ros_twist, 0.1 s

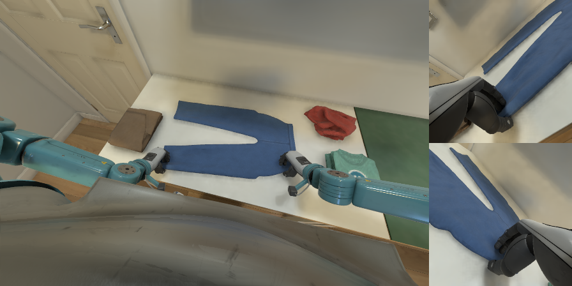R 366 -221 16, 5 1 -100, 96 26 5, 25, tips 15 22 125, 21 63 126, 4 62 126. L 279 251 16, 5 0 -100, -100 -7 -5, 27, tips 15 -22 125, 21 -65 125, 4 -62 126. Base. Head 12 62. Camera 127 13 571, 46 10 -88, 21 -98 0

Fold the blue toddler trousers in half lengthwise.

right_twist: {linear: {x: 0.000, y: 0.000, z: 0.000}, angular: {x: 0.00, y: 0.00, z: 0.00}}
right_gripper: {position: 0.014}
right_thumb: {thumb_x: -0.009, thumb_y: 0.023, thumb_z: 0.001}
right_index: {index_x: 0.000, index_y: -0.015, index_z: 0.001}
right_middle: {middle_x: 0.000, middle_y: -0.017, middle_z: 0.001}
left_twist: {linear: {x: 0.000, y: 0.000, z: 0.000}, angular: {x: 0.00, y: 0.00, z: 0.00}}
left_gripper: {position: 0.016}
left_thumb: {thumb_x: 0.000, thumb_y: -0.016, thumb_z: 0.002}
left_index: {index_x: 0.000, index_y: 0.013, index_z: 0.000}
left_middle: {middle_x: 0.000, middle_y: 0.017, middle_z: 0.001}
cmd_vel: {linear: {x: 0.000, y: 0.000}, angular: {z: 0.00}}
head: {pan: 0.00, tilt: 0.00}
